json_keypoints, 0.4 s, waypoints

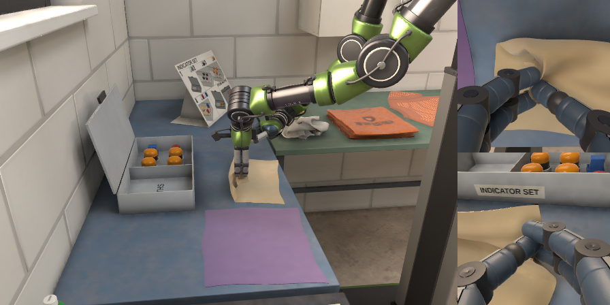R 503 -315 79, 91 27 -30, 28 -96 0, 0, tips 0 -2 145, 12 -1 146, -12 6 147. L 532 -80 80, 0 0 -100, -9 -100 0, 0, tips 0 7 146, 12 -3 147, -12 -3 147. Base. Camera 645 933 594, -7 -91 -41, -100 8 -1
{"right": {"points": [393.1, -347.4, 115.5, 500.0, -305.6, 79.4, 505.6, -324.8, 79.3], "thumb": [0.0, -2.1, 145.0], "index": [11.5, -1.1, 146.1], "middle": [-11.5, 6.0, 147.3]}, "left": {"points": [531.7, -80.6, 200.1, 531.0, -90.0, 80.0, 532.8, -70.1, 80.1], "thumb": [0.0, 6.5, 145.5], "index": [11.5, -2.9, 147.4], "middle": [-11.5, -3.1, 147.3]}, "base": [0.0, 0.0, 0.000]}

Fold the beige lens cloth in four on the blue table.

{"right": {"points": [368.4, -345.8, 101.1, 475.0, -303.3, 64.4, 480.8, -323.0, 64.3], "thumb": [0.0, 23.3, 129.2], "index": [11.5, -20.2, 134.3], "middle": [-11.5, -16.9, 135.1]}, "left": {"points": [506.5, -77.6, 185.1, 506.0, -88.1, 65.1, 508.0, -67.9, 65.0], "thumb": [0.0, -20.9, 128.5], "index": [11.5, 19.4, 134.8], "middle": [-11.5, 19.1, 134.7]}, "base": [-0.2, 0.1, 0.000]}
